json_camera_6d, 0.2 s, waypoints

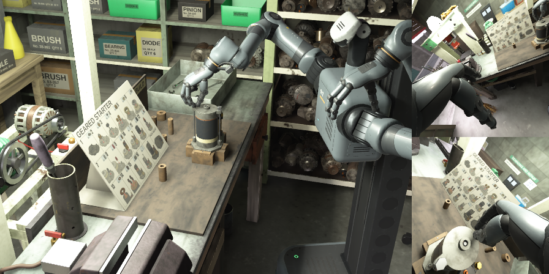R -40 -122 1878, -5 88 48, -98 6 -21, 5, tips 20 36 123, 24 53 123, 6 62 125, -14 42 57. L 374 -73 1334, 1 87 49, 100 -5 7, 96, tips 17 13 122, 29 -106 123, 6 -107 125, -18 -107 121. Base. Camera 1848, -1 -87 -49
{"right": {"position": [-0.040, -0.122, 1.878], "rotation": [0.214, 0.479, -0.851, -0.976, 0.064, -0.209], "gripper": 0.005, "thumb": [0.020, 0.036, 0.123], "index": [0.024, 0.053, 0.123], "middle": [0.006, 0.062, 0.125], "ring": [-0.014, 0.042, 0.057]}, "left": {"position": [0.374, -0.073, 1.334], "rotation": [-0.084, -0.487, 0.869, 0.996, -0.050, 0.068], "gripper": 0.096, "thumb": [0.017, 0.013, 0.122], "index": [0.029, -0.106, 0.123], "middle": [0.006, -0.107, 0.125], "ring": [-0.018, -0.107, 0.121]}, "base": [0.000, 0.000, 0.000]}

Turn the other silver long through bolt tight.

{"right": {"position": [-0.041, -0.124, 1.881], "rotation": [0.210, 0.482, -0.851, -0.977, 0.066, -0.205], "gripper": 0.019, "thumb": [0.019, 0.029, 0.123], "index": [0.025, 0.065, 0.124], "middle": [0.006, 0.067, 0.125], "ring": [-0.014, 0.041, 0.062]}, "left": {"position": [0.373, -0.074, 1.335], "rotation": [-0.084, -0.486, 0.870, 0.996, -0.050, 0.068], "gripper": 0.096, "thumb": [0.017, 0.013, 0.122], "index": [0.029, -0.106, 0.123], "middle": [0.006, -0.107, 0.125], "ring": [-0.018, -0.107, 0.121]}, "base": [0.000, 0.000, 0.000]}
